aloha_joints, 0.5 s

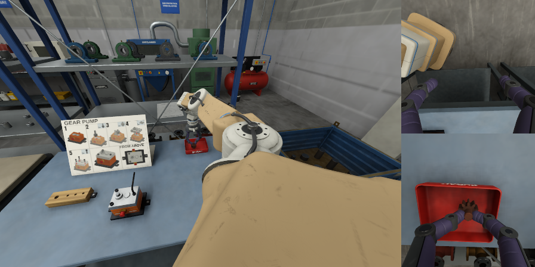R joints 86 59 -132 29 -61 38 42, 317 -694 65, 0 0 -100, 87 50 0, 8, tips 0 -12 146, 0 12 146. L joints 114 29 -116 102 -71 17 12, 402 234 192, 1 -2 -100, 86 50 0, 97, tips 0 57 146, 0 -56 146. Torso joints 597. Base. Head -70 36. Camera 47 -85 622, 28 -76 -59, -94 -34 0
[1.987, 0.509, -2.023, 1.783, -1.233, 0.292, 0.205, 0.77, 0.000, 0.057, 0.146, 0.000, -0.056, 0.146, 1.495, 1.022, -2.309, 0.502, -1.059, 0.657, 0.725, 0.06, 0.000, -0.012, 0.146, 0.000, 0.012, 0.146, 0.597, 0.000, 0.000, 0.000, -1.220, 0.628]

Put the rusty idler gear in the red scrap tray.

[1.987, 0.508, -2.023, 1.783, -1.233, 0.292, 0.205, 0.77, 0.000, 0.057, 0.146, 0.000, -0.056, 0.146, 1.451, 1.008, -2.310, 0.478, -1.018, 0.683, 0.748, 0.00, 0.000, 0.005, 0.138, 0.000, -0.012, 0.133, 0.597, 0.000, 0.000, 0.000, -1.219, 0.629]
